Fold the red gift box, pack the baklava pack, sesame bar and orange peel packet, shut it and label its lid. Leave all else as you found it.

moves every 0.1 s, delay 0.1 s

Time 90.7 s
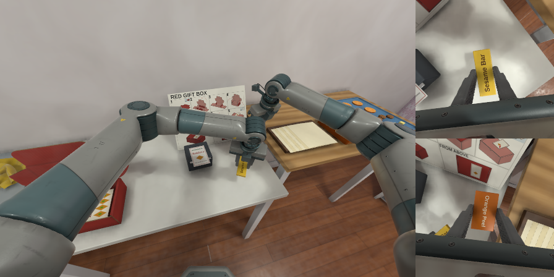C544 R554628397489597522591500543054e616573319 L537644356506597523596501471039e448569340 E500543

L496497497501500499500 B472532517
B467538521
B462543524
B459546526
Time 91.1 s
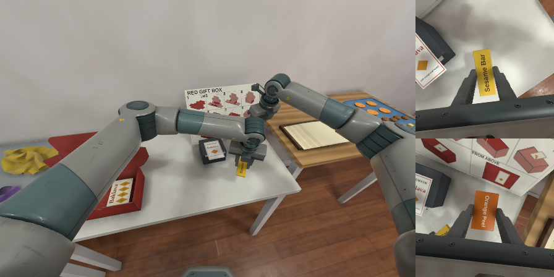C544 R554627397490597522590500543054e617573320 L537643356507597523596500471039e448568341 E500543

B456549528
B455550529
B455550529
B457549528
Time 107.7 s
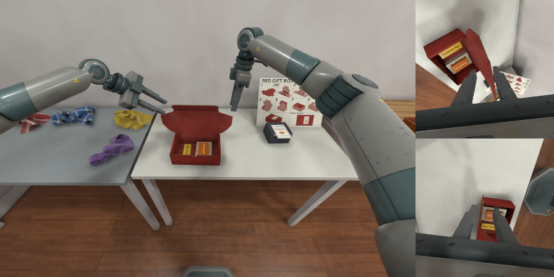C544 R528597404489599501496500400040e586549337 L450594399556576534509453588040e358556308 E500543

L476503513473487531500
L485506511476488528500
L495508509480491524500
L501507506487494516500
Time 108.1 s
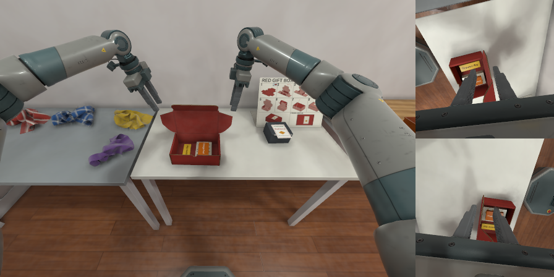C544 R528597404489599501496500400040e586549337 L442595404522597512506487599040e378541323 E500543

hold
hold
hold
hold
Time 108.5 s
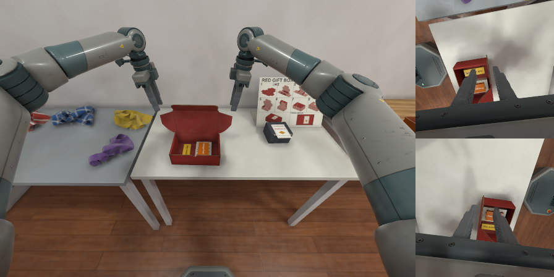C544 R528597404489599501496500400040e585549337 L442597405511599504503496600040e389537329 E500543

R499511500 L502512501
R498524501501500500500 L503524503
R496534502502500500500 L504533504
R496534502503501500500 L503534505500499500500
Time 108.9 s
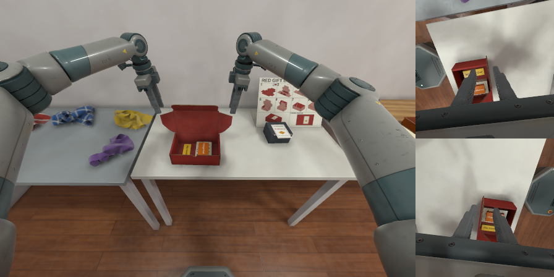C544 R527602404489599501496501400040e585551337 L443602406511599504503495600040e390539330 E500543

R496533501503501500500 L503533504
R497531501 L503531503
R498522500 L503521502
R499510500501500500460 L502510500500500500460
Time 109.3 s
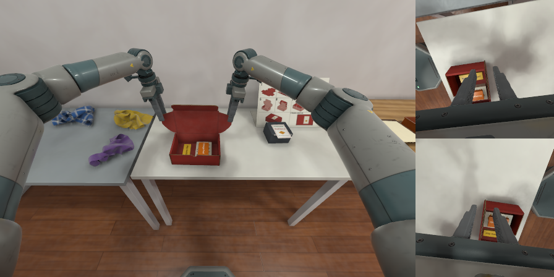C544 R526614405489599504496503400040e587558337 L444614408511599504503496600040e391546331 E500543

hold
R500499498
hold
R500499498500502501500 L501498498501498500500
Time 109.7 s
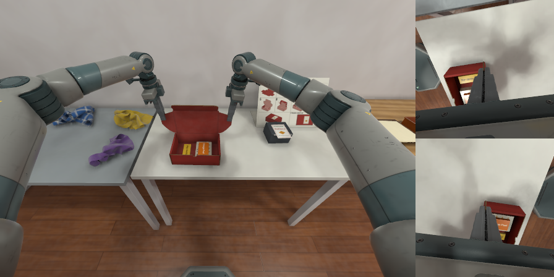C544 R525616405489599505496504400002e587559337 L444616408511599504502496600002e392547332 E500543

R499499494500512501500 L502499494501488499500
R498499489501523501500 L503499489501477499500
R496499485501531502500 L504499485500470498500
R495499483500533502500 L505499484500467498500
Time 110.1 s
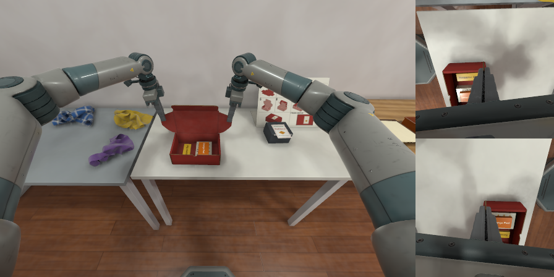C544 R525616403490599507478505402002e588560336 L444616406511599506485495599002e389547331 E500543

R493499484500534502500 L507499484500466498500
R491499485500534502500 L508499485500466498500e495495497
R490499486500534502500 L510499486499466498500e499495499
R489499486499534502500 L511499486499466498500e501495500
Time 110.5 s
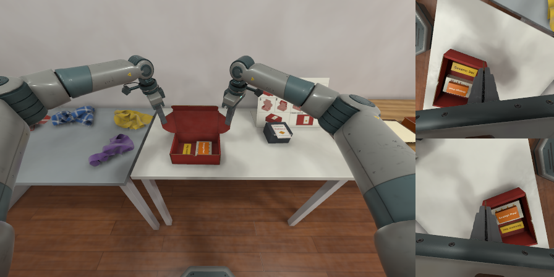C544 R523616398492599512440504420002e592561335 L446616401510599511447496584002e385546328 E500543

R488499488499534502500 L512499487499466498500e504496502
R487500489500534502500 L513499488500466498500
R486499491500534502500 L514499490500466498500
R486499492500534502500 L515499491500467498500
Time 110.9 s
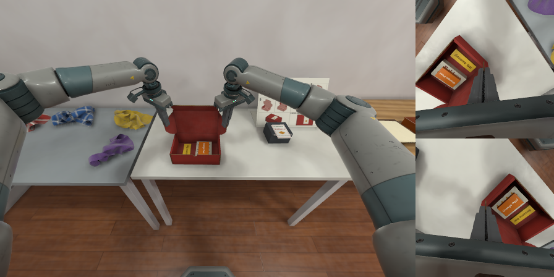C544 R519616395495599514413503451002e591562335 L450616397506599514416497555002e384544328 E500543

R485499494500533502500 L515499493500467498500
R485499496500533501500 L516499495500467499500
R485499498500534501500 L516499497500466499500
R486500499501532501500 L516500499501469498500
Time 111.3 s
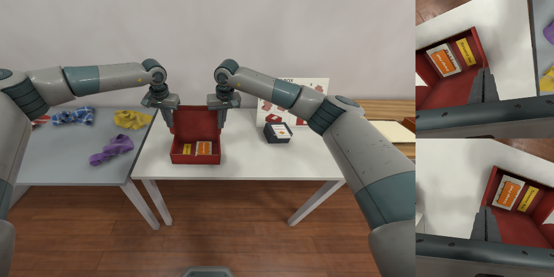C544 R513617393499599516400501491002e585563337 L455617395502599516401499516002e388543329 E500543

R491503496508521501500 L510503496507479498500
R496507492515509500500 L504507492515491499500
R500511488520501499500 L500510488519499500500e477503488
R501512487521498499500 L499512487520502500500e477507488
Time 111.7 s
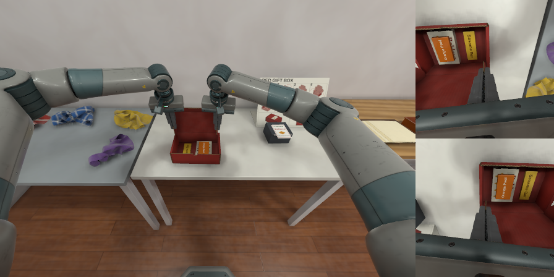C544 R510618392502596526401498515002e583564337 L458618393499596527400501493002e389542330 E500543

R502513488521498498500 L499513488520502500500e481511490
R502515490521498498500 L499515489520502500500e485516492
R502516491520498498500 L499516490520502500500e486520493
R501516492520498498500 L499517491520502500500
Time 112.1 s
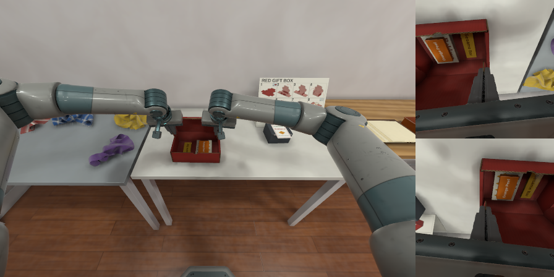C544 R510623388503586551401497511002e590570335 L458623390501586551400503496002e381545326 E500543

R501516493520499498500 L499516493520502500500
R501516493519499498500 L500516493519502500500
R501510495514499498500 L500511495513501500500
hold
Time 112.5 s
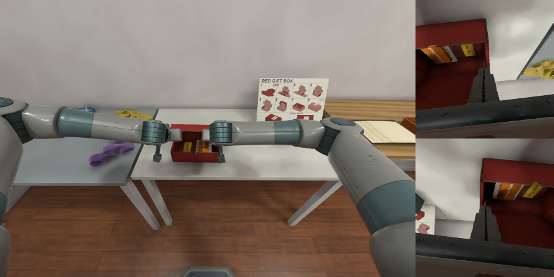C544 R510630386503571570400496508002e593578333 L457630388502571571400503500002e377556324 E500543

L501500499
L501499499500500500500
hold
hold
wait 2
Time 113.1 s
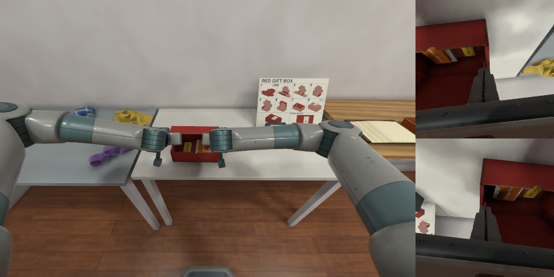C544 R510631386503569572400497507002e593580332 L457631388502569573400503500002e376559323 E500543

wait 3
R501498499501501500534
hold
hold
R500499499500500500500
R500495494
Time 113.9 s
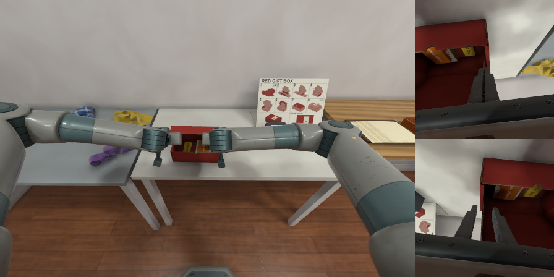C544 R511630386504569573400497508036e593580332 L457631388502569573400503500002e376559323 E500543

R500486486
R500478478
R500474474e498486504
R501477476499500500500e499474506
